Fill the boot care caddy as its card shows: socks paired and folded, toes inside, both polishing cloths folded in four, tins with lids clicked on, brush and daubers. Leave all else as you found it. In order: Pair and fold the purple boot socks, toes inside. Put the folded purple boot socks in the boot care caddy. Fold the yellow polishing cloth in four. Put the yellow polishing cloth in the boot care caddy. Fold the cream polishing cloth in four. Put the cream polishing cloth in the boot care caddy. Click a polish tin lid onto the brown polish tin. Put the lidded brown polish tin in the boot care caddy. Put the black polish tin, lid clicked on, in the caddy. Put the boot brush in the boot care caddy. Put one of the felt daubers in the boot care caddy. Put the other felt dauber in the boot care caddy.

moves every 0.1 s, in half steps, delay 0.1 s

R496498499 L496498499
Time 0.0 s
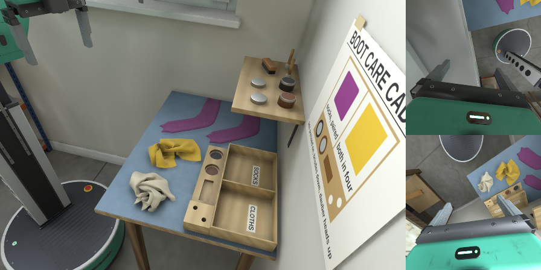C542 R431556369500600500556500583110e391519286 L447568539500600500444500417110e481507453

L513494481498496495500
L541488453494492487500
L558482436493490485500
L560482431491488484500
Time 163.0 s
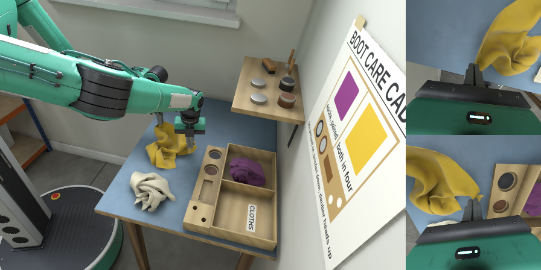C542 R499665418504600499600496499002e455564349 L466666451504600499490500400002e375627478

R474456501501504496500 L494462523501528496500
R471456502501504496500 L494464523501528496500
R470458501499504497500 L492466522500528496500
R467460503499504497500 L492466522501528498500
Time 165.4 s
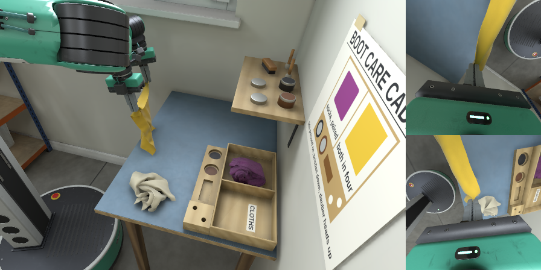C542 R448628422518598496597482482002e460536342 L450630475521598496404520482002e366610525

R449490505500502500500e499502519 L475484510506528496500
R449492505501504498500 L474488507506528496500
R449492506 L476488508505528498500
R450494507501502498500 L474488507505526498500
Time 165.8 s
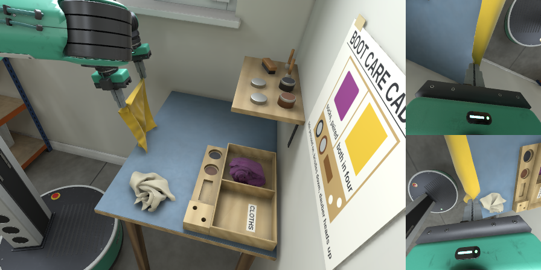C542 R436626423520598496596480480002e460537347 L445627478523597495403523506002e361605531

R459496506 L479490505503520497500
R471498502500502500500 L485494501503514497500
R485498499 L492496499503508499500
hold
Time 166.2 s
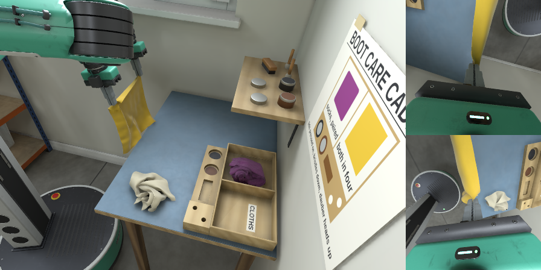C542 R428626425520598495595479478002e460538352 L441626479524597495405524521002e358601536

hold
hold
hold
hold
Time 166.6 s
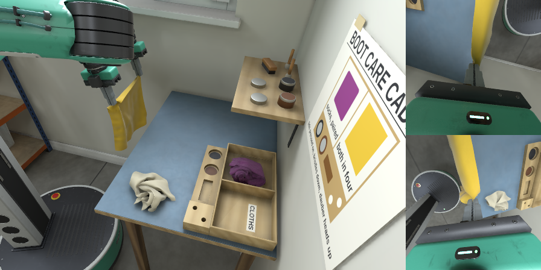C542 R428626425520598495595479478002e460538352 L441626479524597494405524521002e358601537

R497498497
L497498497
R498500495
hold
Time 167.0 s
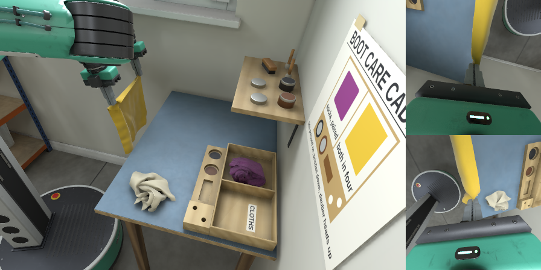C542 R428626425520598495595479478002e460538352 L441626479524597494405524521002e358601537

hold
hold
hold
hold
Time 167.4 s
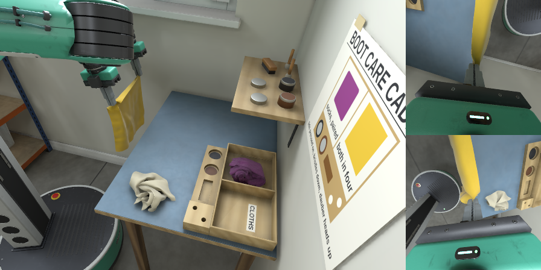C542 R428626424520598495595479478002e460538352 L441626479524597494405524521002e358601537

hold
hold
hold
hold
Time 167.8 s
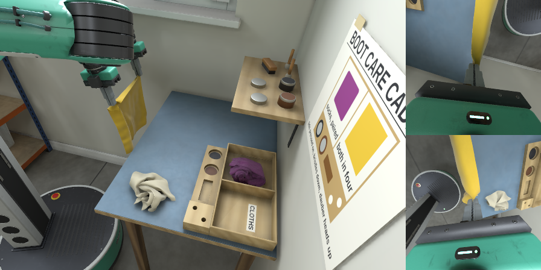C542 R428626424520598495595479478002e460538352 L441626479524597494405524521002e358601537

hold
hold
hold
hold
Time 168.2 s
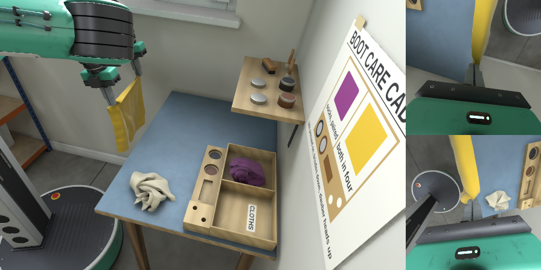C542 R428626424520598495595479478002e460538352 L441626479524597494405524521002e358601537

hold
hold
hold
hold
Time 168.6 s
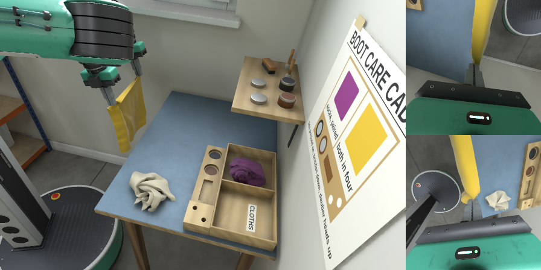C542 R428626424520598495595479478002e460538352 L441626479524597494405524521002e358601537

hold
hold
hold
hold
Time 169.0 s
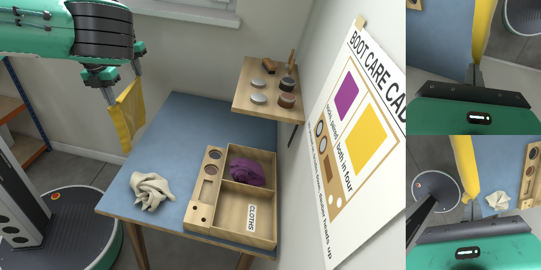C542 R428626424520598495595479478002e460538352 L441626479524597494405524521002e358601537

hold
hold
hold
hold
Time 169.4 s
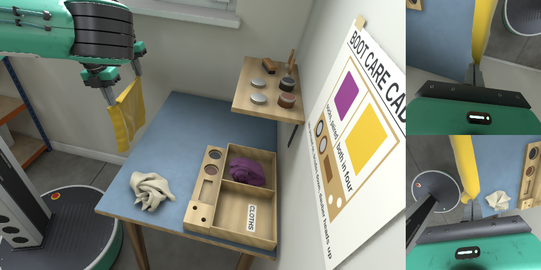C542 R428626424520598495595479478002e460538352 L441626479524597494405524521002e358601537

hold
hold
hold
hold
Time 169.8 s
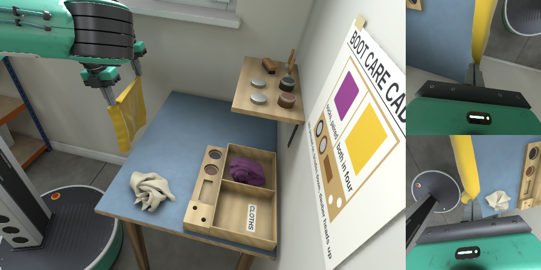C542 R428626424520598495595479478002e460538352 L441626479524597494405524521002e358601537

hold
hold
hold
hold
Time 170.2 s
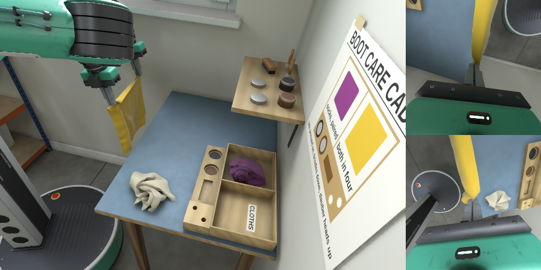C542 R428626424520598495595479478002e460538352 L441626479524597494405524521002e358601537

hold
hold
hold
hold
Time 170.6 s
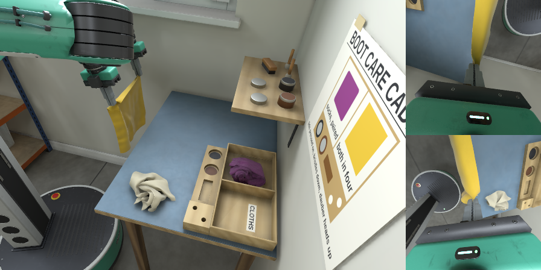C542 R428626424520598495595479478002e460538352 L441626479524597494405524521002e358601537

hold
hold
hold
hold
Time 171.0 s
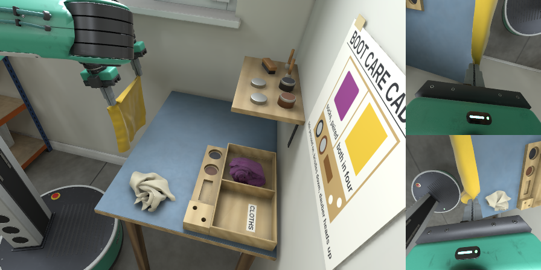C542 R428626424520598495595479478002e460538352 L441626479524597494405524521002e358601537

hold
hold
hold
hold
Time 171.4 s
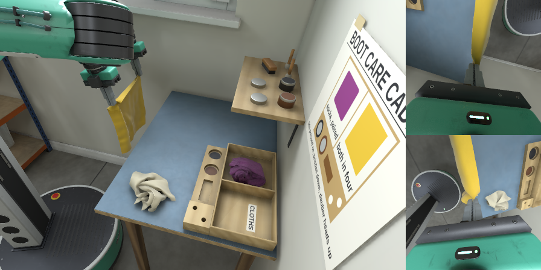C542 R428626424520598495595479478002e460538352 L441626479524597494405524521002e358601537

hold
hold
R499510497 L499510497
R499522497499500502500 L499522497501500503500
R498534499501500503500 L499532497502500505500
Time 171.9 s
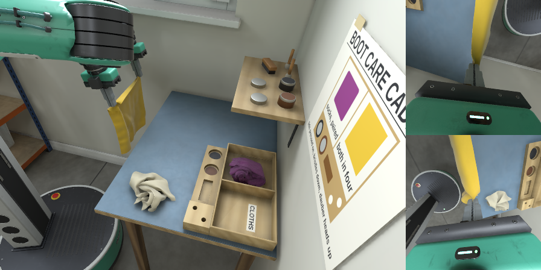C542 R428628424520598495596480478002e460539352 L441628479523597494405524521002e357601536

R501540498501500503500 L498540499502500505500
R500544496500500504500 L501542498502500505500
R501542498e499522497 L501542498502500505500
R501542496501500503500e498520499 L501542498502500505500
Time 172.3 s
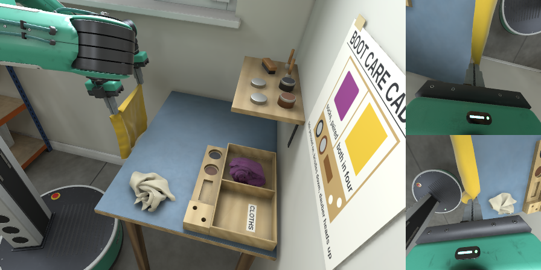C542 R429637424517598496596483478002e459545352 L441637479519598496404519521002e357603535

R503540497501500503500 L501542496502500507500
R503540497502500505500 L503540497
R504542495 L505540498500502504500
R504542495500500504500 L504542495502502507500
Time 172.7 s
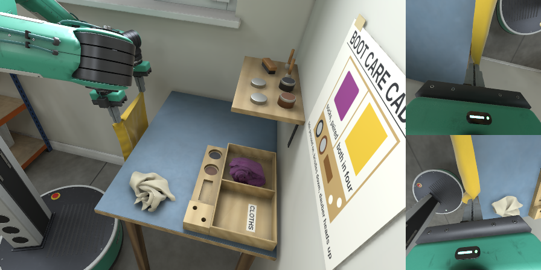C542 R430645425514599496597485478002e458550352 L442645479515599496403516521002e357605532

R506544496502500505500 L506542496502500505500
R508544495502500505500 L510542497502500505500e511516476
R509544493502500507500 L510544495502500507500
R513542494502500507500 L513542494502500505500
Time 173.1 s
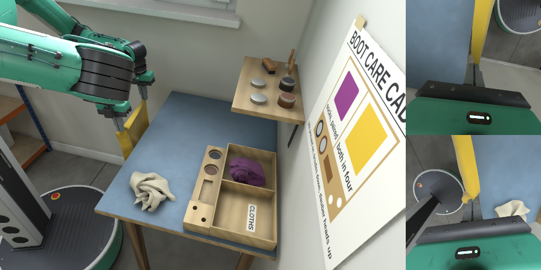C542 R432655424510599497597489478002e457557350 L444655479510599497403511522002e359608529

R515538493502500505500 L515536495502500505500
R518530492502500505500 L517528494502500505500
R522524491500500504500 L522522493502500505500
R527520491500500504500 L526520493
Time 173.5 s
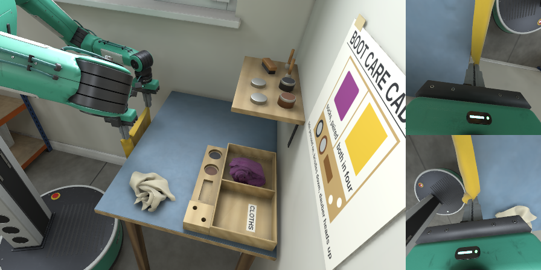C542 R436665423505600499597495478002e456562348 L448665477505600499403505522002e363610524

R531518490 L533518491501500503500
R536516488501500503500 L538514489501500503500
R542514486500500504500 L540512489501500503500
R544510486500500504500 L541508487501500503500
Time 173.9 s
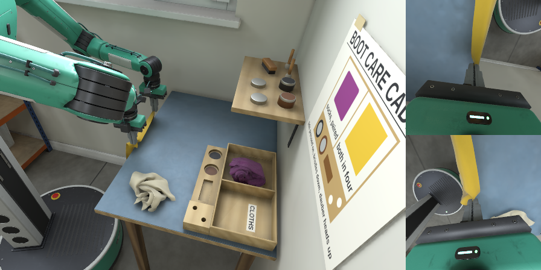C542 R444669421502600499598498478002e456564345 L456669476502600499402502522002e371612519

R543506488501500503500 L543504488501500503500
R541500487e503494493 L542500490501500503500
R539498487e503490493 L540498489
R541496487 L540494489
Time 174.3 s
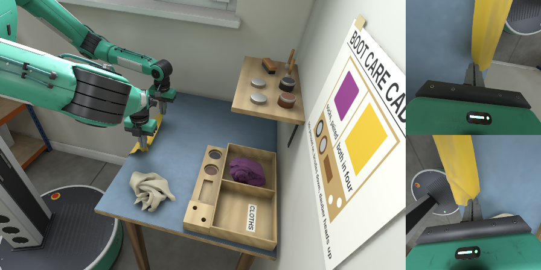C542 R454670419500600500598500478002e456564343 L466670473500600499402500522002e380612513

R541494487 L540492489
R541492487 L540492489
R541492487 L542490490
R541490487 L542490490
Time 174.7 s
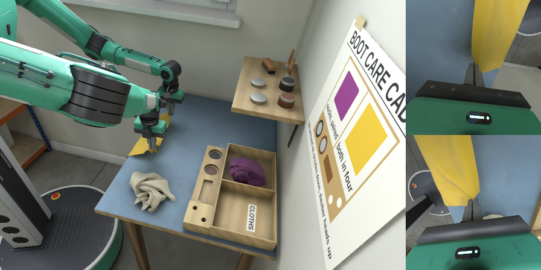C542 R463669417500600500598500478002e456562341 L475669471500600499402500522002e388610508

R539490487 L540488489
R539488487 L540486489
R539488487 L538488491
R538486489 L538486491501500498500
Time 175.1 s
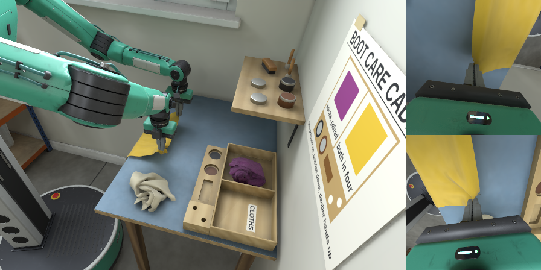C542 R473667415500600500598500478002e457561339 L485667469500600499402500522002e397607503

R538484489499500497500 L538482491500500496500
R538480489498500495500 L538478491500500496500
R536476490 L537476492500500496500
R534474489500500496500 L535474492500500496500
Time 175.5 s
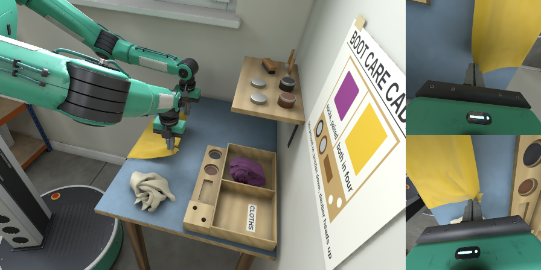C542 R482664413502600499598498478002e457559338 L494664467502600499402502522002e403604499

R534474489500500496500 L533472491501500496500
R527478491 L526476493501500496500
R517484494499500497500 L517484496
L507492498
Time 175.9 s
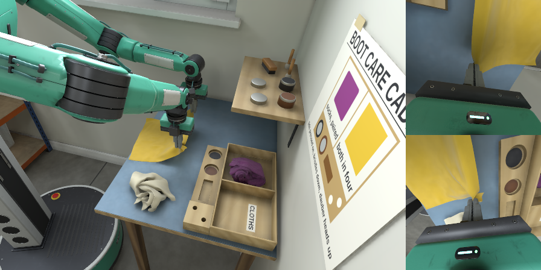C542 R489659411504600499598495478002e458556337 L501659465505600499403505522002e409600496

R499496497
hold
hold
R498498499
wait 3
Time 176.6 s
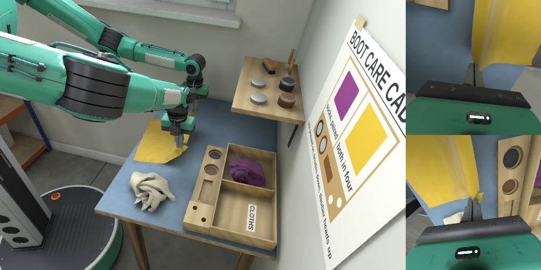C542 R489658411505600499597495478002e458555337 L502658465505600499403505522002e410600495

L498496499
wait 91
R499498497 L498498499
R501498496500502500500 L505498498500502496500
R503498497501504498500 L512498496500504494500
R508498496499506497500 L517498494500504494500
R510498497499506497500 L522498491499506491500
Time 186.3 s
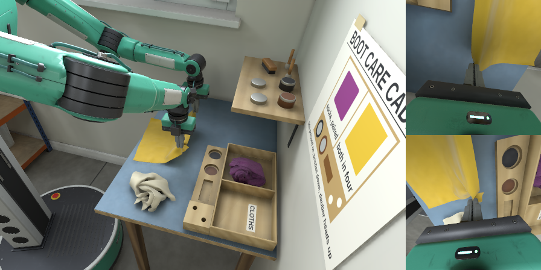C542 R490658411506600499597494477002e458555337 L503658465507600498403507523002e410600495

R510498497500506496500 L524498492498508489500
R510498497500508496500 L525498490498506489500
R510498497500508496500 L525496490500506489500
R510498495499506497500 L525496490500506489500
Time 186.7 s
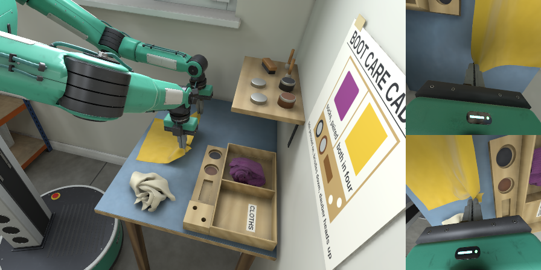C542 R493658410508600498596492472002e458555337 L509658463514599496405514527002e412599493

R508498496501504498500 L518496492499506491500
R504498500501504498500 L510498495500504494500
L505498498
R498496499
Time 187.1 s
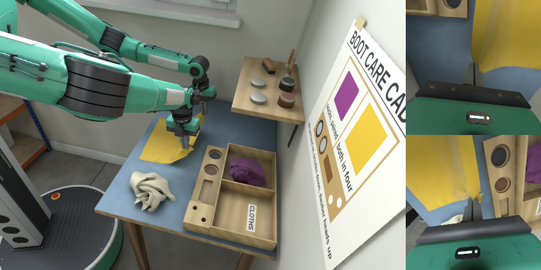C542 R495658410510600498594490468002e458556338 L513658461520598496407520531002e413598492

hold
hold
hold
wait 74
R492496499499496497500 L487490501498498499500
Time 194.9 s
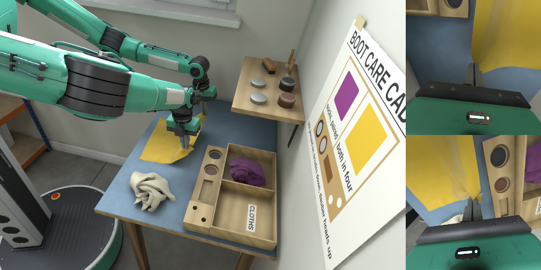C542 R495658410510599498594490468002e458555338 L514658461520598496407521531002e413598492

R484494498498494495500 L476484502498496499500
R477492498498492493500e504486501 L468478505498494499500
R473490498496490492500 L462476505499492502500
R470492500496488492500 L459478508499490502500
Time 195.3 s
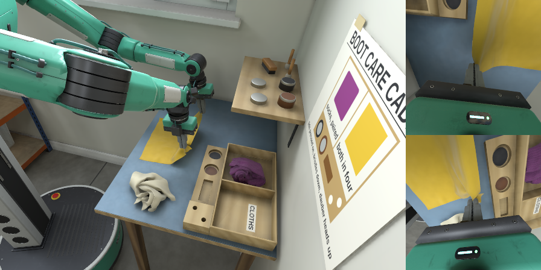C542 R493658410512599497595487471002e458553337 L511656462521598495407521529002e410600495

R471494502496488492500 L461482507497490501500
R471496502496492492500 L459488506497490501500
R471498504496494492500 L459490506498492499500
R470500506496496492500 L459494508499494497500
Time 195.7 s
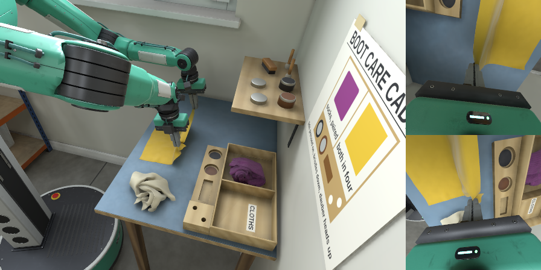C542 R487657410519598496596481480002e459550337 L502652463520598495405521522002e403604501

R467500507498498493500 L458498510498498495500
R466500506498500493500 L458502510498500493500
R466502506499500491500 L459502508499500491500
R468504505499500491500 L459504508499500491500
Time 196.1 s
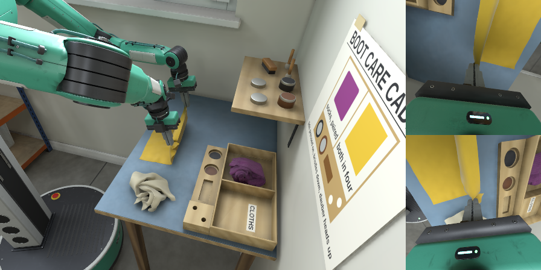C542 R481657411524597495595475482002e459550339 L493651465523597494405524518002e394607507

R468504505498500493500 L459506508498500493500
R468506505496500492500 L461506507498500493500e456516516
R468508505497500490500 L463508508497500490500
R470512506499500491500 L462514509497500490500
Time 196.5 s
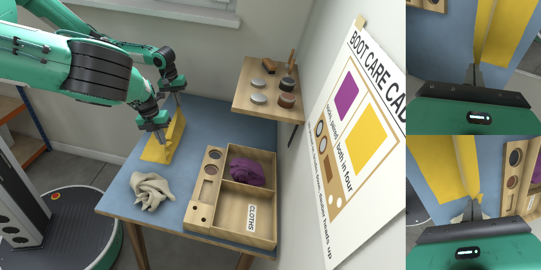C542 R473658413531595493593468483002e459552342 L483653467530595493406531517002e383611512

R473514505499500491500e497512526 L463518508499500491500
R473516505497500490500e496514528 L466520506499500491500
R475518504497500490500 L468522505498500489500
R475520504499500491500 L468526505497500490500
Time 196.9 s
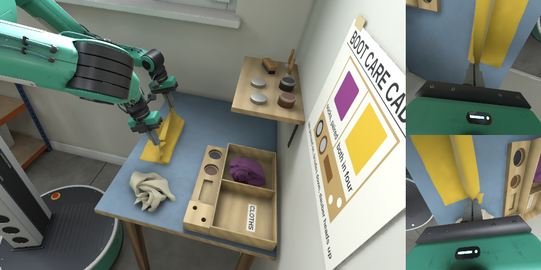C542 R468661414537593492591462483002e458554347 L476656469536593492408536517002e373613517

R476520502499500491500 L470526506499500491500
R478520502498500493500 L473526505499500491500
R478522502498500493500 L473528505499500491500
R480524501499500491500 L475532504499500491500
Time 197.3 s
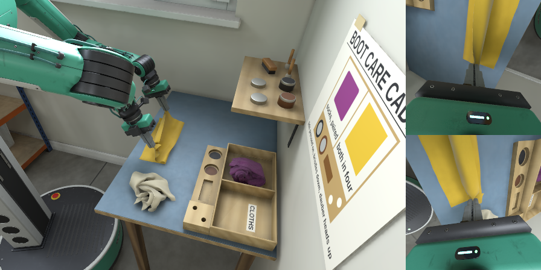C542 R463666416543590491588456484002e456560351 L470662471542590490411543516002e363614519

R482526502498500493500 L478532502499500491500
R487520501498500495500 L482526504498500493500
R489512500500500496500 L487518501
R494506498 L494508500501500498500
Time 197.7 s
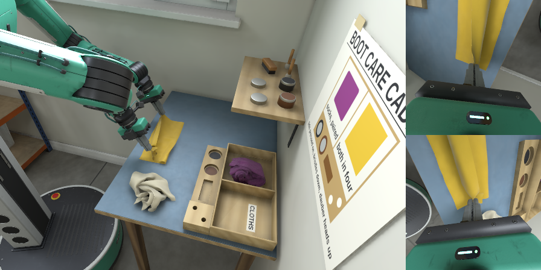C542 R459672417548587489586451485002e454565355 L464670472548587489414549516002e355615520

hold
hold
hold
hold
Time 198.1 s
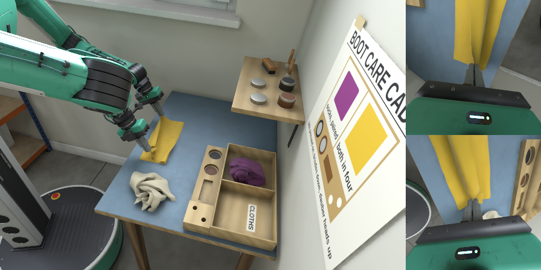C542 R458673417549587489585450485002e454566355 L464671472549587489415550516002e354616520

R503486497501502503500 L505486498501500503500
R510476495502502507500 L512472496502500507500
R517468494502500511500 L520462492502500511500
R520464492503500514500 L525458490503500514500
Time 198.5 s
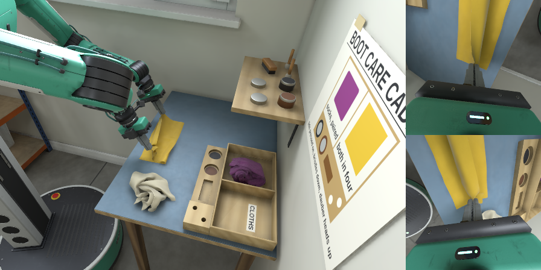C542 R460670416545589490587454484002e455564353 L466668472545588489413547516002e357615520

R524462492503500514500e514458475 L529458491503500514500
R527466491503500514500 L531460492503500514500
R527470491503500514500 L533462491503500514500
R529472490503500514500 L534464489503500514500
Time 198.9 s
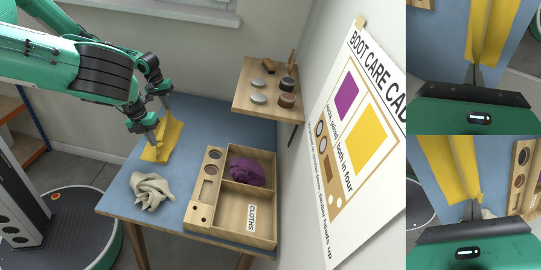C542 R466662415535593492592464483002e458555347 L473659470536593491408537517002e369613518

R534474489503500514500 L536464488503500514500
R537476486503500514500 L538466489503500514500
R538482489503500514500 L543472488504500512500
R539488487501500513500 L543480488504500512500
